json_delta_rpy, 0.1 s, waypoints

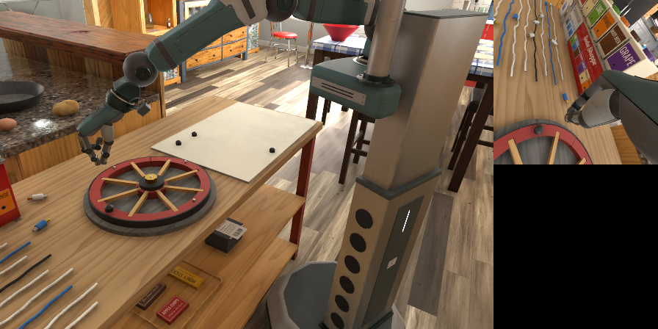R 246 753 188, 0 0 -100, 26 97 0, 0, tips 15 42 125, 17 54 126, 6 43 71. Base. Camera -560 927 617, 69 -53 -49, -58 -81 5

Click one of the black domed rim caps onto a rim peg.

{"arm": {"position": {"x": -0.3, "y": -0.6, "z": -10.4}, "rotation": {"roll": 0.1, "pitch": 0.1, "yaw": -0.1}, "thumb": {"thumb_x": 0.7, "thumb_y": 4.4, "thumb_z": -1.4}, "index": {"index_x": 0.8, "index_y": -4.3, "index_z": -1.3}, "middle": {"middle_x": 0.0, "middle_y": 0.0, "middle_z": -2.3}}, "base": {"forward": -0.1, "left": 0.0, "turn_left": 0.0}}
